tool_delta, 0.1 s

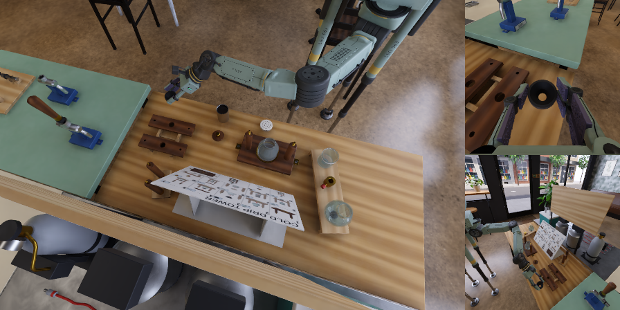R -287 753 595, -78 62 -9, -11 0 99, 51. Base. Camera 843, -3 92 39, 100 3 0

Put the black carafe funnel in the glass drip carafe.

R506475453509500493492 B500500500
